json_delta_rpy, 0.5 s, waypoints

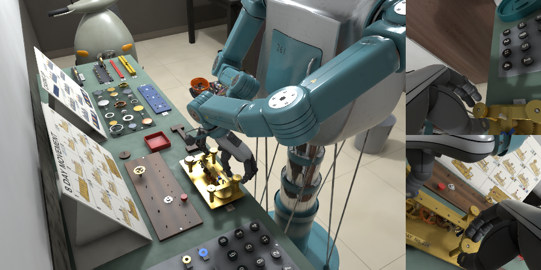R 331 -69 83, 0 1 -100, 98 -21 0, 29, tips 15 25 124, 24 68 125, 6 69 125. L 330 74 83, 0 0 -100, 61 -80 0, 29, tips 15 -25 124, 24 -68 125, 7 -69 126. Base. Camera 692 640 717, -34 -73 -59, -89 45 -4

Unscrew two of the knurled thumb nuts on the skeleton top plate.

{"right": {"position": {"x": -1.1, "y": 0.3, "z": -0.9}, "rotation": {"roll": -1.0, "pitch": 0.3, "yaw": -3.3}, "grip": 0.27, "thumb": {"thumb_x": 0.0, "thumb_y": 2.0, "thumb_z": 0.0}, "index": {"index_x": 0.0, "index_y": -3.0, "index_z": 0.0}, "middle": {"middle_x": 0.0, "middle_y": -3.0, "middle_z": 0.0}}, "left": {"position": {"x": 0.0, "y": 0.3, "z": 0.2}, "rotation": {"roll": 0.1, "pitch": -0.1, "yaw": -2.7}, "grip": 0.27, "thumb": {"thumb_x": 1.0, "thumb_y": -2.0, "thumb_z": 0.0}, "index": {"index_x": 0.0, "index_y": 2.0, "index_z": 0.0}, "middle": {"middle_x": 0.0, "middle_y": 3.0, "middle_z": 0.0}}}
